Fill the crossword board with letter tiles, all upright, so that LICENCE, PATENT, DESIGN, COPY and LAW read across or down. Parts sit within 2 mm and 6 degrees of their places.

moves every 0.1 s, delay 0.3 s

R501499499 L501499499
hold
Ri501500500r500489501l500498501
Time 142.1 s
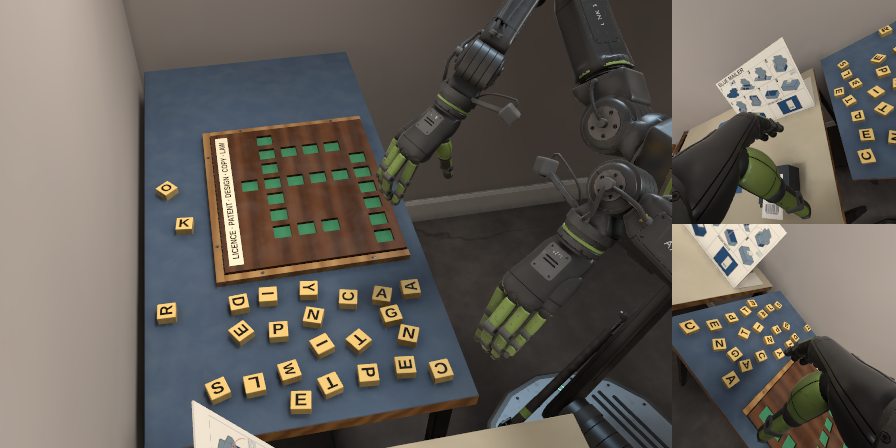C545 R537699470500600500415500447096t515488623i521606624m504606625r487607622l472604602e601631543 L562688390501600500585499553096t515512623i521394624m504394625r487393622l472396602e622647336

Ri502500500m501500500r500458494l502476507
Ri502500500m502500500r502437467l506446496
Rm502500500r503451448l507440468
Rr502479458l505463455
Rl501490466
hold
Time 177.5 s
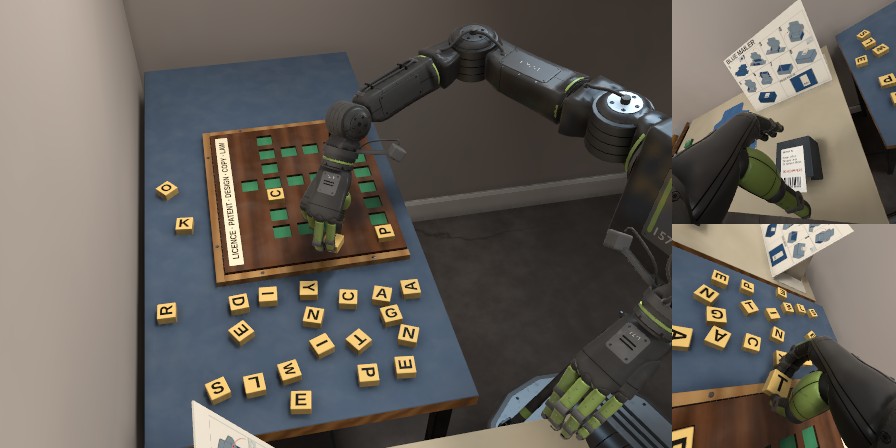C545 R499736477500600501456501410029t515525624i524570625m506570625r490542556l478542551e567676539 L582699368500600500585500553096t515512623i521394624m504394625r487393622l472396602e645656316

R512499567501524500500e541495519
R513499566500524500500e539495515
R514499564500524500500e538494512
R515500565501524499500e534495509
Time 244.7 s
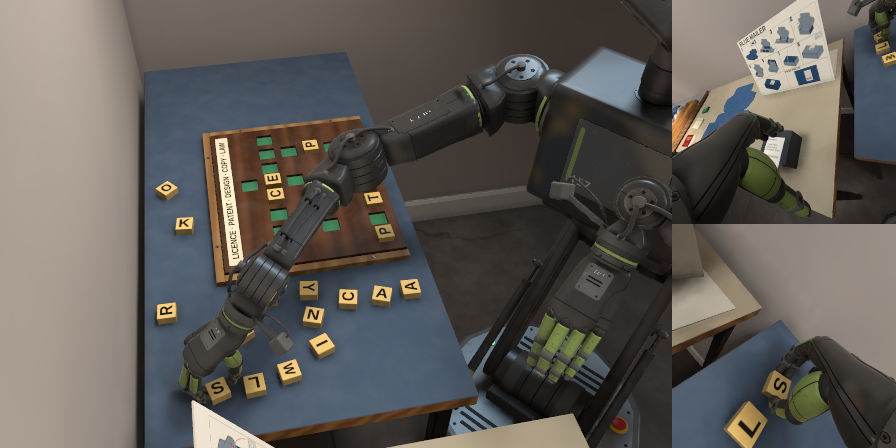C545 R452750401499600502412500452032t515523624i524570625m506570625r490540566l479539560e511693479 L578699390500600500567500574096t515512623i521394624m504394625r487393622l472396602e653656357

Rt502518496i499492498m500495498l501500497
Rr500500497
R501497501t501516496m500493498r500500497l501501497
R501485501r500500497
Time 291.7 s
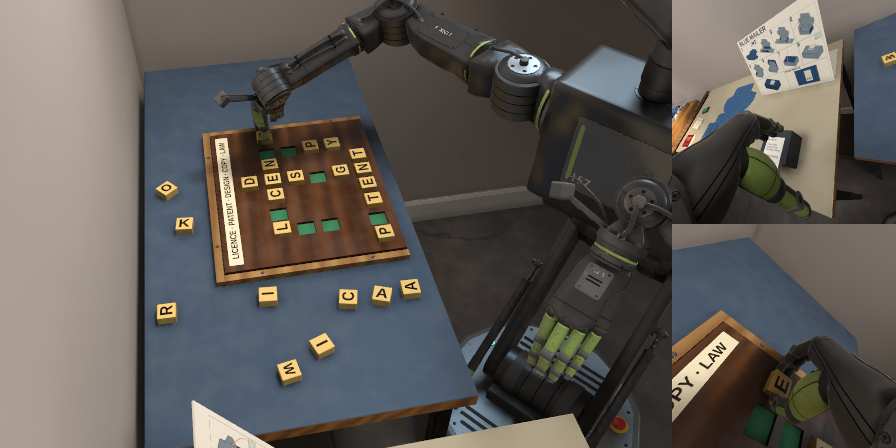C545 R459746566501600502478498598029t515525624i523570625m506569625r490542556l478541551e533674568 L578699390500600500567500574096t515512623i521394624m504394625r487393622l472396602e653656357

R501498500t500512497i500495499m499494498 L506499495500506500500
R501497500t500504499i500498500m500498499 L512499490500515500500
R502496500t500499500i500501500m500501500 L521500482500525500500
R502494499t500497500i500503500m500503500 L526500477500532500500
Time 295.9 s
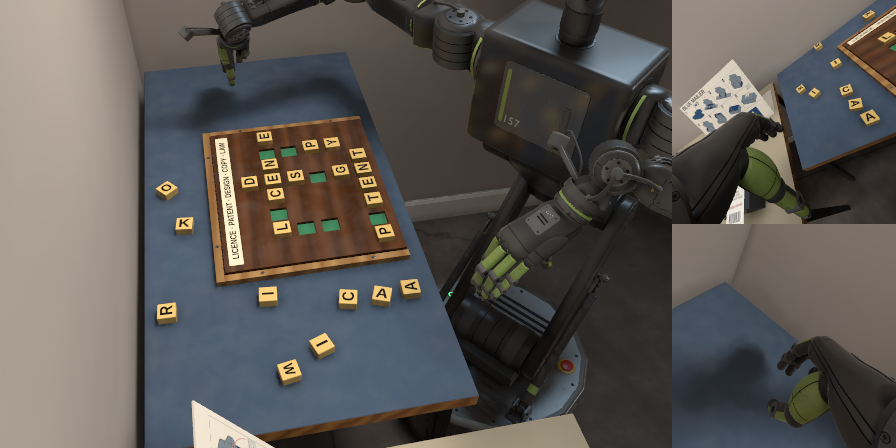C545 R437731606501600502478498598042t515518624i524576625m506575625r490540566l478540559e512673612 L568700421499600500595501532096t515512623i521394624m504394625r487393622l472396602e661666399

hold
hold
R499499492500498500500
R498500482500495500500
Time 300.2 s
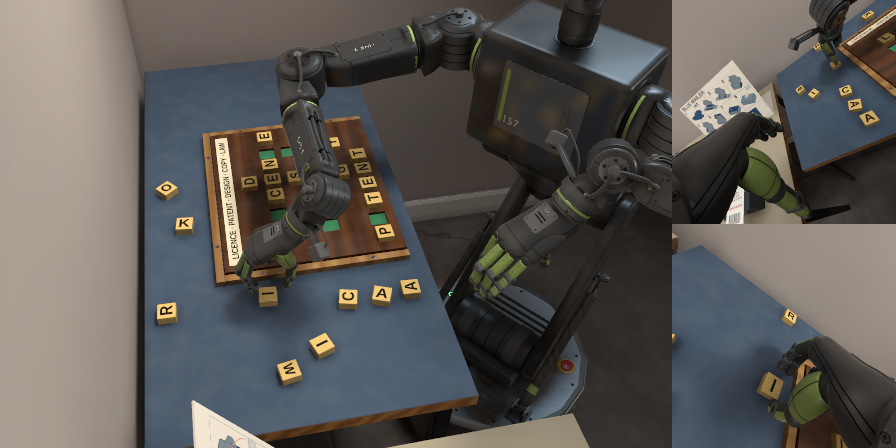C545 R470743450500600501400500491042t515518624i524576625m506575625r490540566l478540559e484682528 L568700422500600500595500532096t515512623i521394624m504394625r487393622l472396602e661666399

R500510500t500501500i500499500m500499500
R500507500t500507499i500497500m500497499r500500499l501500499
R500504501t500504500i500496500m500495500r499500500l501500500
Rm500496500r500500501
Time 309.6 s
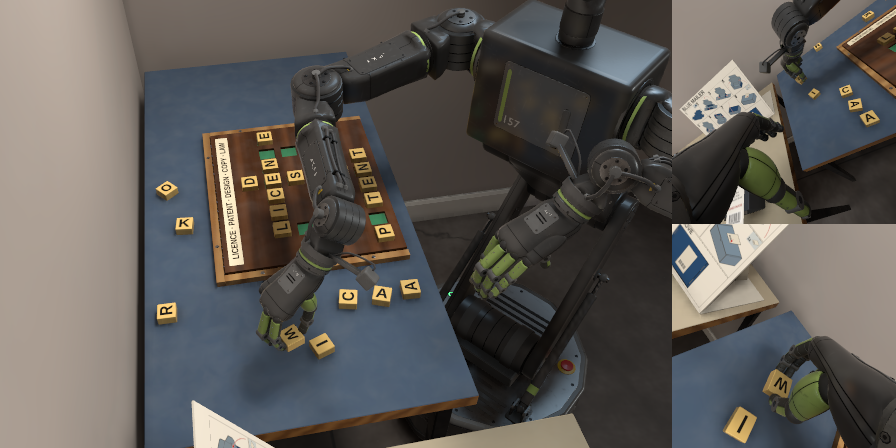C545 R482736419499600501422500437029t515525624i524570625m507569625r490542556l478542551e490680512 L568700421500600500595501532096t515512623i521394624m504394625r487393622l472396602e661666399

R509501542500458499500e493501547
R508499541499460500500e497502540
R508499540500461500500
R508500540500460499500
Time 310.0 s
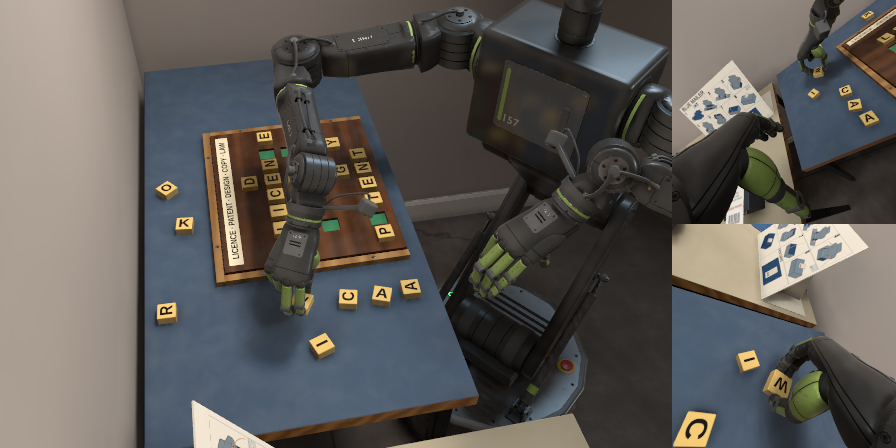C545 R486736440499600501482500402029t515525624i524570625m507569625r490543556l478542551e481679542 L568700422500600500595500532096t515512623i521394624m504394625r487393622l472396602e661666399

R509501541500458499500
R509499543500456500500
R509499544501456500500
R509500544501456499500
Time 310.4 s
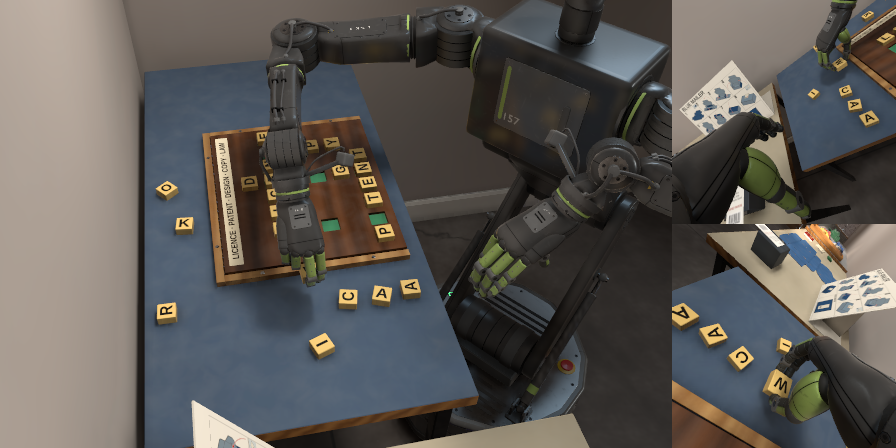C545 R489736455499600500532500405029t515525624i524570625m507569625r490543556l478542551e481680552 L568700422500600500595500532096t515512623i521394624m504394625r487393622l472396602e661665399

R509500543501456499500e500501503
R509501543501456500500e499497500
R509505542501458500500
R508509539501461500500
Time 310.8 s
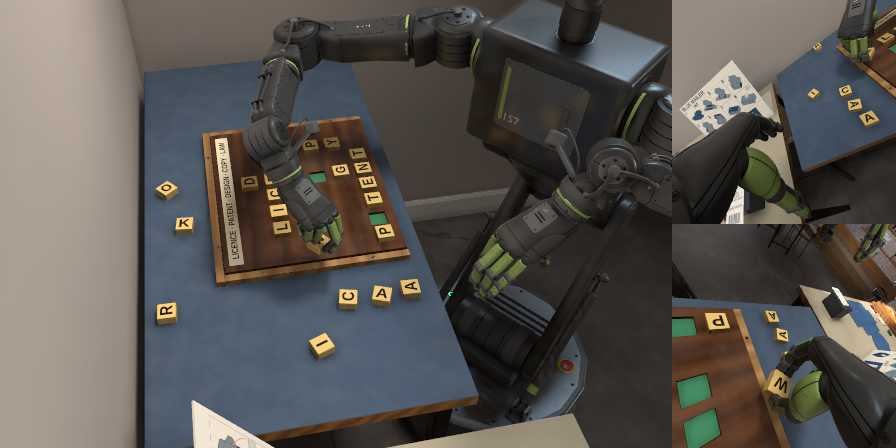C545 R493736476500600500587500451029t515525624i524570625m507569625r490543556l478542551e482683558 L568700422500600500595500532096t515512623i521394624m504394625r487393622l472396602e661666399

R506513530502470500500
R504514519502480500500
R503512509501490500500
R502509503
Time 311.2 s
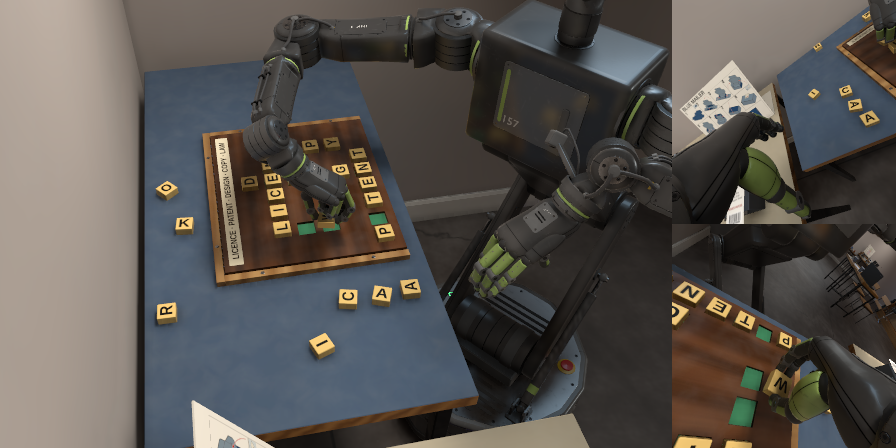C545 R496738491499600500600501501029t515525624i524570625m507569625r490543556l478542551e482683560 L568700422500600500595501532096t515512623i521394624m504394625r487393622l472396602e661666399

hold
hold
hold
hold
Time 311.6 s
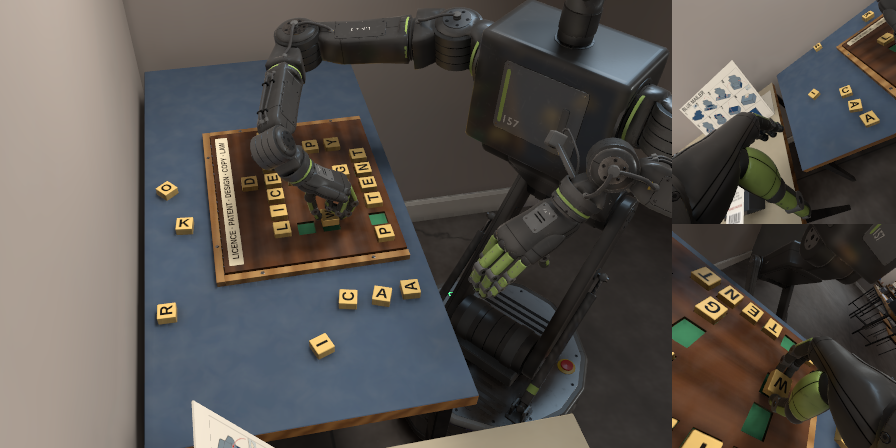C545 R497743496500600501598500520029t515525624i524570625m507569625r490543556l478542551e482685560 L568700422500600500595500532096t515512623i521394624m504394625r487393622l472396602e661666399

hold
R501499500
hold
R501500500
hold
R501499500
hold
R502499501
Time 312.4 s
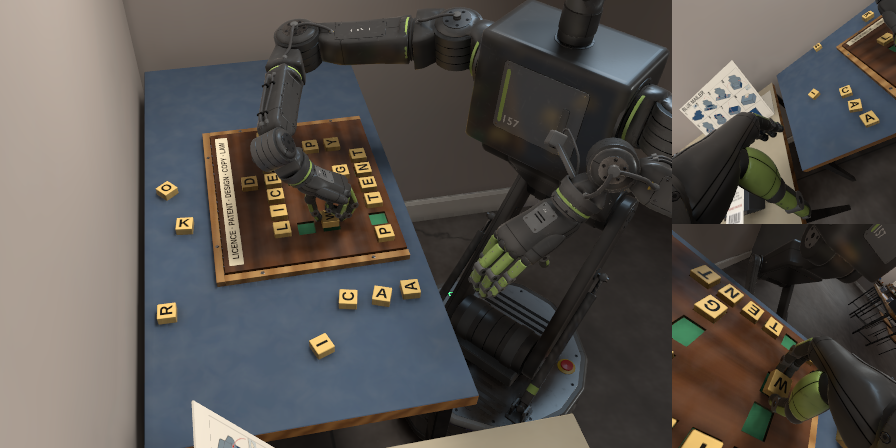C545 R497744496500600501598500520029t515525624i524570625m507569625r490543556l478542551e482685559 L568700422500600500595500532096t515512623i521394624m504394625r487393622l472396602e661666399

R503500502t501516496m499493499
R502501502
R501502501500499499500
R501503501
R501504500500500500500
R501505500
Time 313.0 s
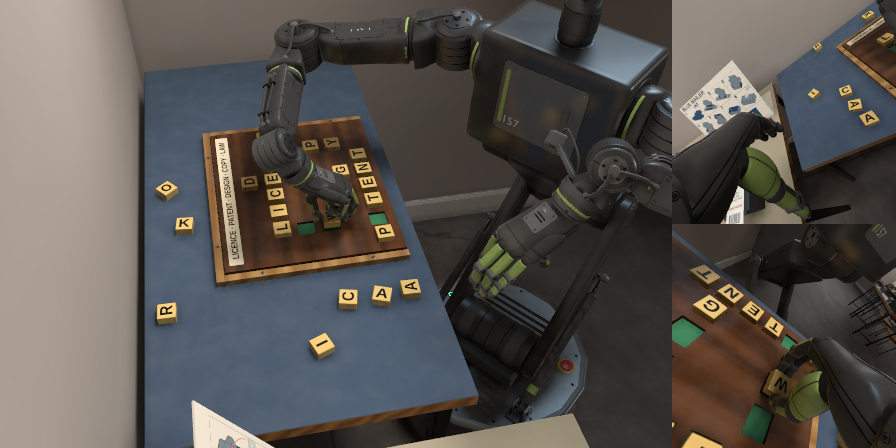C545 R498744496500600501598500520029t515526624i524570625m506570626r490543556l478542551e482685560 L568700422500600500595500532096t515512623i521394624m504394625r487393622l472396602e661666399

R501505500
R501503501
hold
hold
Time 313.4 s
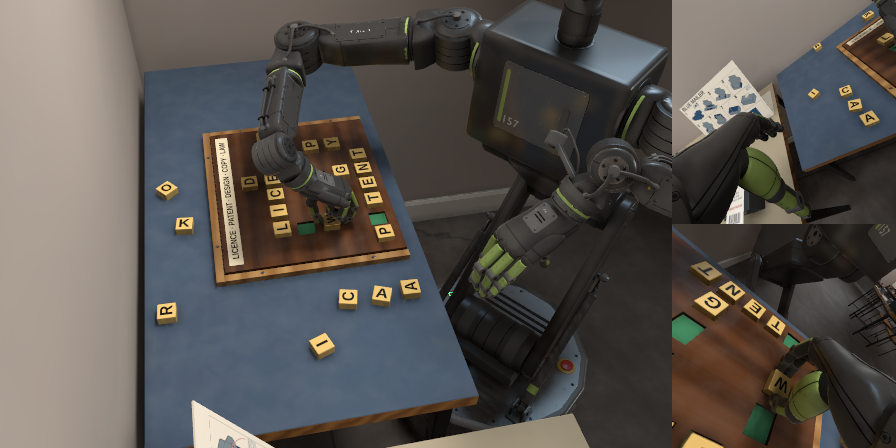C545 R498747496500600501598500520029t515526624i524570625m506570626r490543556l478542551e482686559 L568700422500600500595500532096t515512623i521394624m504394625r487393622l472396602e661666399

Rt501515496
R500499500t500507498i500497499m500497499
Rt500499500i500501500m500501500
R501498500t500498500i500502500m500502500
R501495501t500496500i500504500m500504500
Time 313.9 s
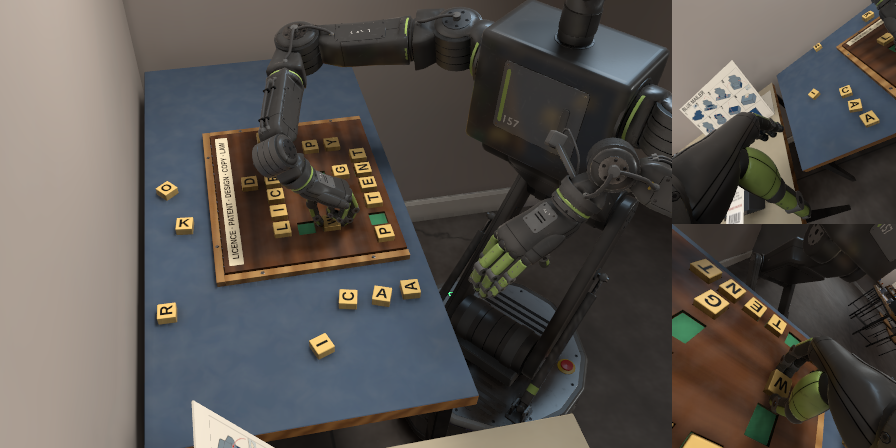C545 R498747496500600501598500520029t515525624i524570625m506570626r490543556l478542551e482686559 L568700422500600500595500532096t515512623i521394624m504394625r487393622l472396602e661666399

R501489501t500495500i500506500m500506500r500499502l500499502
R502483499500502500500t500495500i500503500r500499504l501497503
R508480493500508500500m500502499r500497505l500498505
R515480486500517500500r500499506e499490501
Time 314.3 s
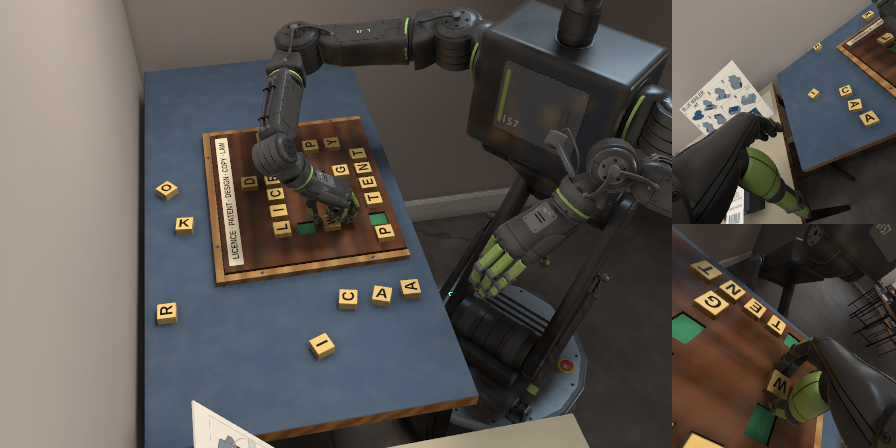C545 R498746496500600501598500520037t515522624i524573625m506573626r490543556l478541551e482686559 L568700422500600500595500532096t515512623i521394624m504394625r487393622l472396602e661666399

R523486477500527500500l500500502
R530493471500536500500r500501503l501500502
R534497467500541500500r500500502
R534499466499542500500r500500502l501500502
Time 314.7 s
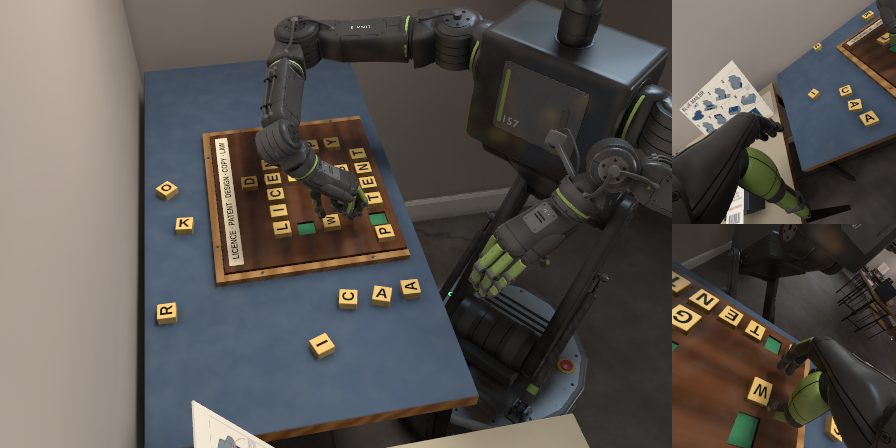C545 R502739492500600501600500502043t515518624i524576625m506576625r490540563l478539556e482683560 L568700422500600500595500532096t515512623i521394624m504394625r487393622l472396602e661666399

R532500467499539500500l500500502
R530500470499536500500
R529501471499535500500
R528503473499533500500
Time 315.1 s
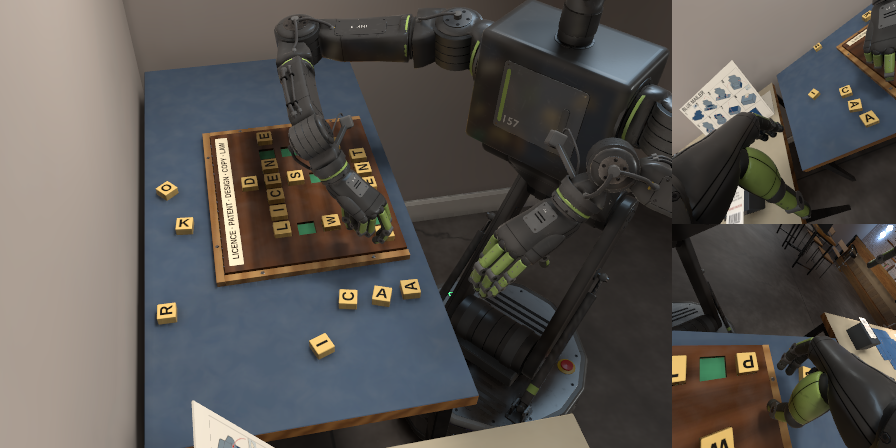C545 R516738478500600501584501446043t515518624i524576625m506576625r490540566l479539559e482683561 L568700422500600500595500532096t515512623i521394624m504394625r487393622l472396602e661666399

R526504474499531500500e500511473
R525506475499530500500e502518468
R523508476499529500500
R517507483499521500500
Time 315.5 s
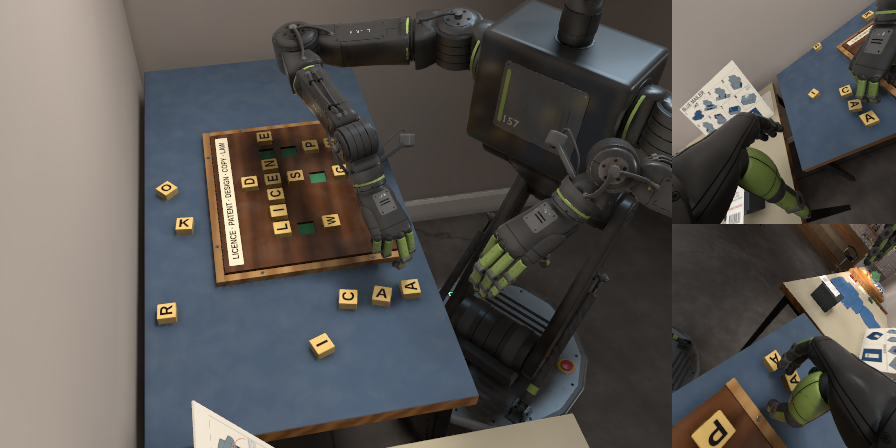C545 R528739465500600502548501412043t515518624i524576625m506576625r490540566l478539560e482683554 L568700422500600500595500532096t515512623i521394624m504394625r487393622l472396602e661666399

R509504491499511500500
R503502498
hold
hold
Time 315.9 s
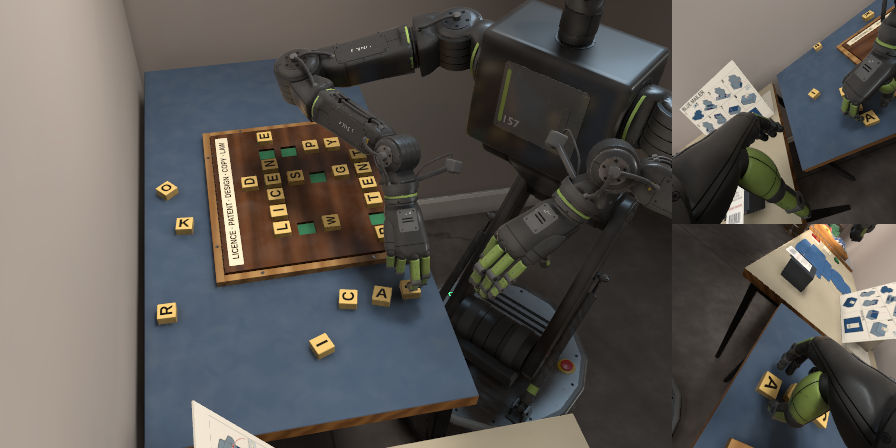C545 R536742456500600501515501401043t515518624i524576625m506576625r490540566l478539560e483691541 L568700421500600500595500532096t515512623i521394624m504394625r487393622l472396602e661666399

hold
R500499501500501500500
hold
R500501500
R500506498
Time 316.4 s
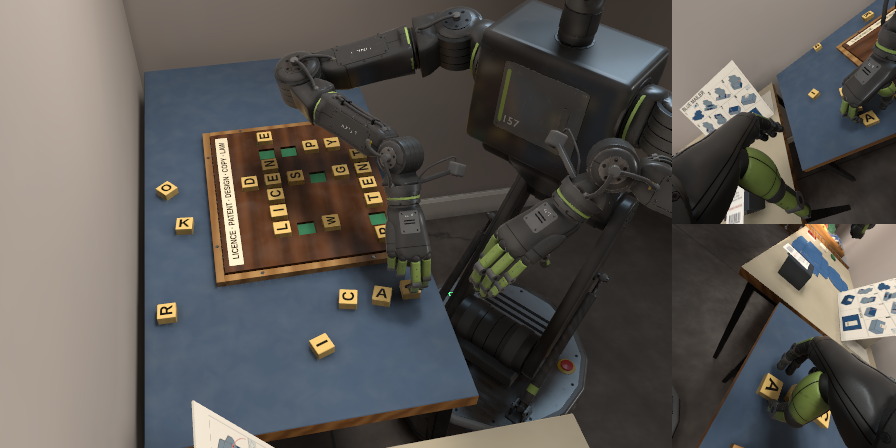C545 R536743456500600501514501401043t515518624i524576625m506576625r490540566l478539560e483692539 L568700422500600500595500532096t515512623i521394624m504394625r487393622l472396602e661666399

R500511497
R499513498
R500512499t500510500i500490500m500490500
R500509500t500503500i500499500m500499500
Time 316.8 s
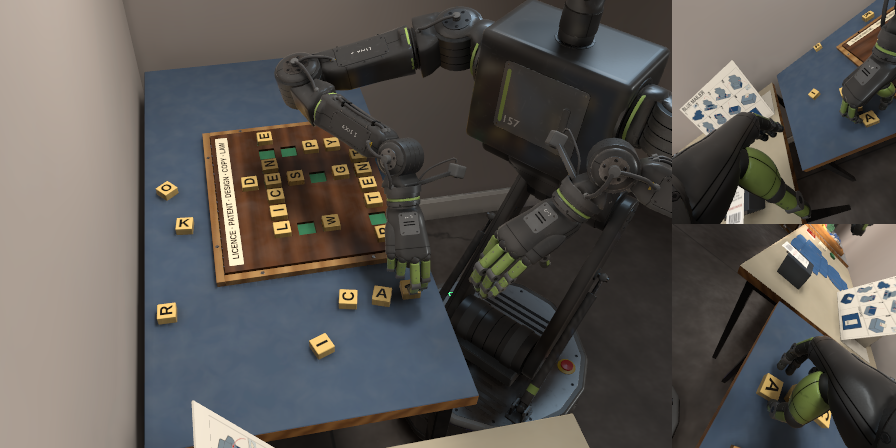C545 R536744456500600501513501401043t515518624i524576625m506576625r490540566l478539560e484693539 L568700422500600500595500532096t515512623i521394624m504394625r487393622l472396602e661666399

R500507501t500502500i500498500m500498500
R500504501t500498500i500495500m500495500
Ri500495500m500495500
Rt500499500i500495500m500495500
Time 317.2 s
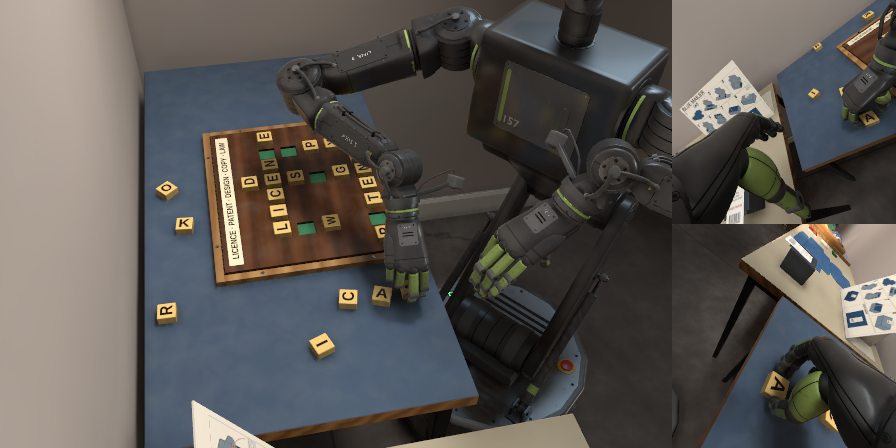C545 R536749455500600501513501401033t515523624i524570625m506571625r490540566l478539560e484696539 L568700422500600500595500532096t515512623i521394624m504394625r487393622l472396602e661666399

Rt500505500i499499500m500499500
Rt501512498i499497499m500497499r500500498l501500498
Rt501518496i499494498m500495497r500500497
Rt501517496i499492498m500493497r500500497l501500497
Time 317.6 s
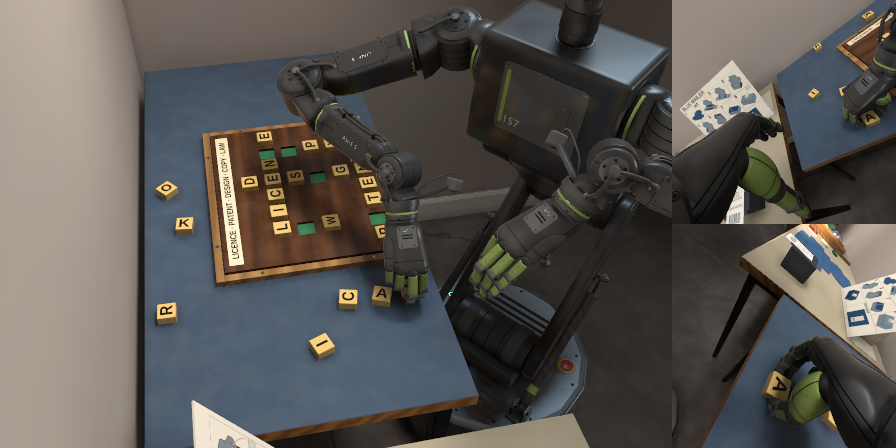C545 R536751455500600501513501401032t515520624i524567625m506568625r490540566l478539560e485696539 L568700422500600500595500532096t515512623i521394624m504394625r487393622l472396602e661666399

R500498501t501517496i499490498m500491497r500500497
R500487501r500500497l501500497
R500474502r500500497
R498469504r500500497l500500498
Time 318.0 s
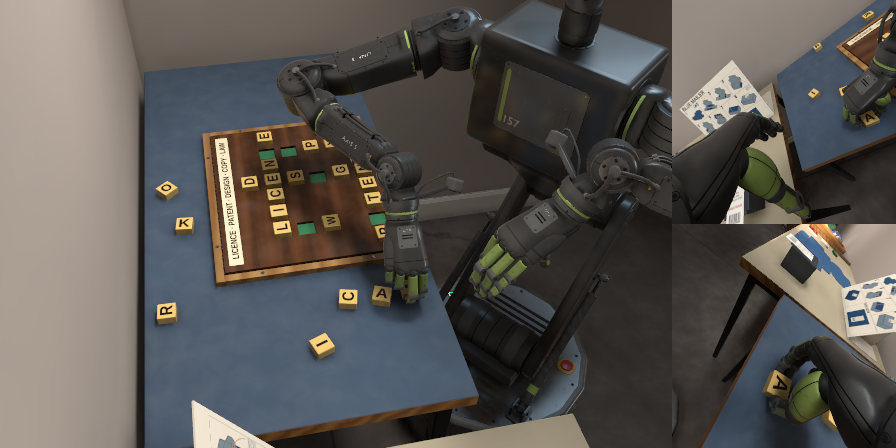C545 R536750455500600501513501401029t515524624i524567625m507568625r490540563l479539556e485696539 L568700422500600500595500532096t515512623i521394624m504394625r487393622l472396602e661666399

R493470507r500500497l500500498
R479480517500499500500
R465490528e496483547
R454496537500499500500r500501498l500501499e500483561
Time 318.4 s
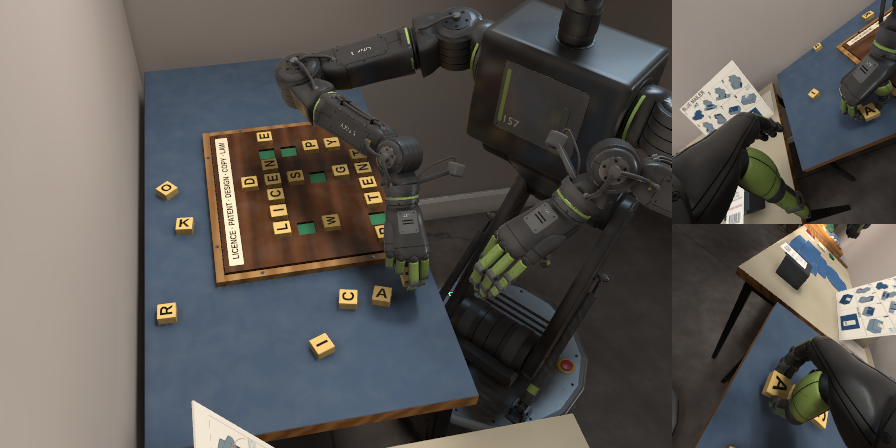C545 R535741456500600500513500401029t515523624i524567626m507568625r490540560l479539554e483692539 L568700422500600500595500532096t515512623i521394624m504394625r487393622l472396602e661666399

R449498541500498500500e506484565
R446500543
R447500541501499500500t502517496r499501499l500501499
R448503540
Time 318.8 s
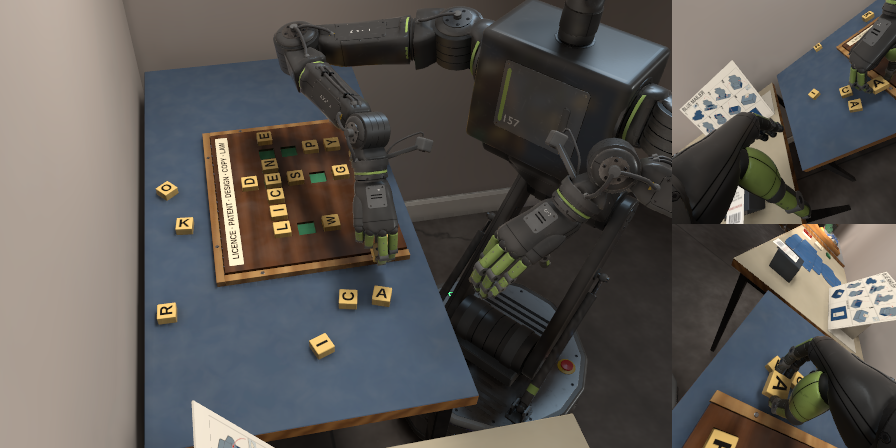C545 R516736470500600500515500401029t515523624i524567626m507568625r490541557l479540552e483683565 L568700422500600500595500532096t515512623i521394624m504394625r487393622l472396602e661666399

R450508538500498500500
R461511530r500502499l500501500
R474513520
R488512510
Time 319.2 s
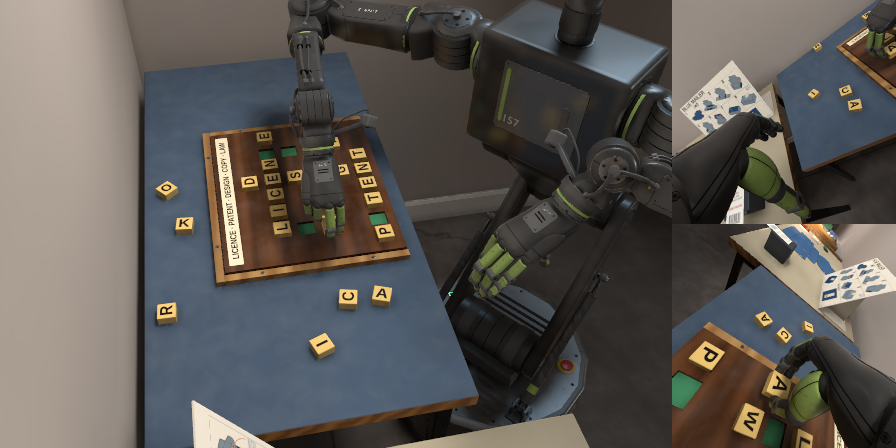C545 R496738486501600501516501401029t515523624i524567626m507568625r490542556l478541551e488680582 L568700422500600500595500532096t515512623i521394624m504394625r487393622l472396602e661666399

R497508503
R501503500
hold
hold
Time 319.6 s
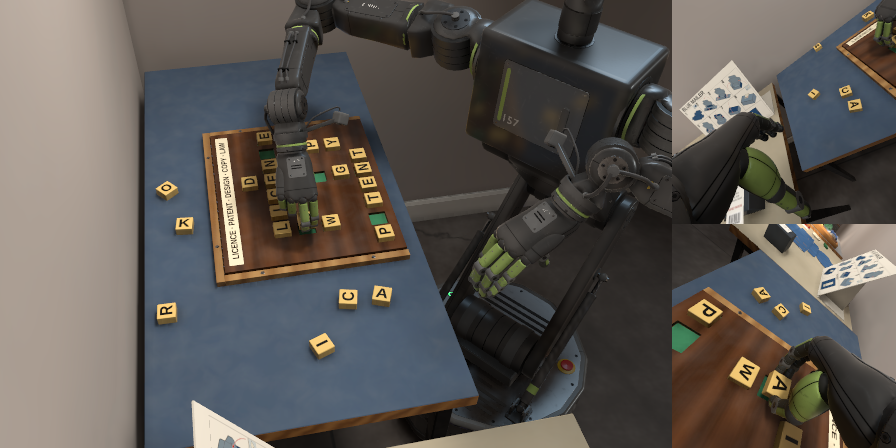C545 R486743494501600501517501401029t515523624i524567626m507568625r490543556l478542551e492679589 L568700422500600500595500532096t515512623i521394624m504394625r487393622l472396602e661666399

R501501501500501501500
R501503501
R501504501500501500500
R502505500
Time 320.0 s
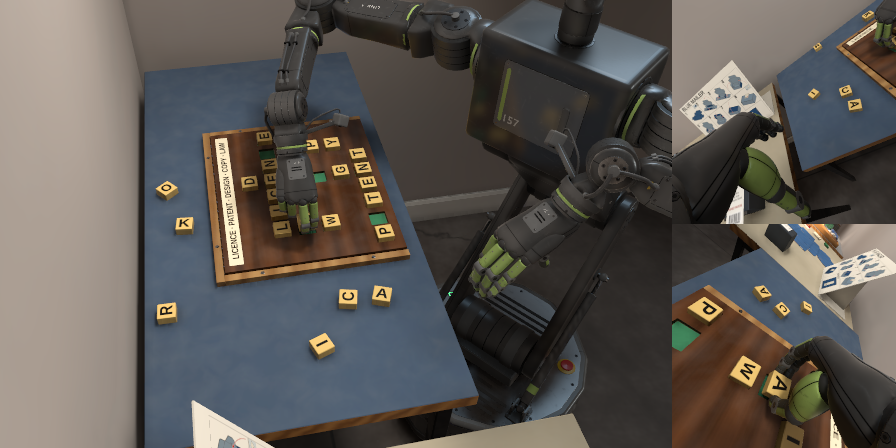C545 R486744493500600501517501401029t515523624i524567626m507568625r490543556l478542551e492679589 L568700422500600500595500532096t515512623i521394624m504394625r487393622l472396602e661666399

R501505500
R501504500
R501502500
hold
